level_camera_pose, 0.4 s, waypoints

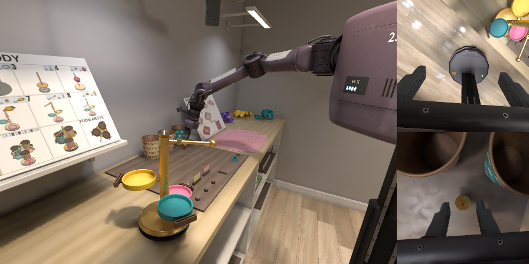R -54 370 1076, -26 96 7, 23 0 97, 38. L 25 -78 286, 0 100 0, -12 0 99, 110. Base. Camera 443, 1 29 96, 100 -4 0
R486592519474596507523500597038 L506481322500600500488500599110 B500500500

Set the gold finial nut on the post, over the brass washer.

R485602519473596506523500597038
